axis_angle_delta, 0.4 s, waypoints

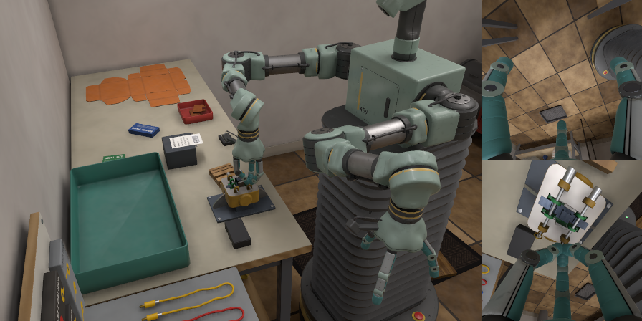R 489 -73 122, 0 0 -100, -99 13 0, 0, tips 0 -5 148, 5 5 147, -6 5 147. L 426 459 217, 0 0 -100, 0 -100 0, 142, tips 0 82 147, 71 -41 147, -71 -41 147. Base. Camera 942 894 903, -34 -76 -55, -90 43 -4

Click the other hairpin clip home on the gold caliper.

right position: -0.1 0.0 1.7; rotation: 0.51 -0.39 0.77 0.1; thumb: 0.0 0.8 -0.5; index: -0.9 -0.7 -0.6; middle: 0.8 -0.6 -0.5
left position: -0.1 0.0 0.0; rotation: -0.49 -0.86 0.13 0.1
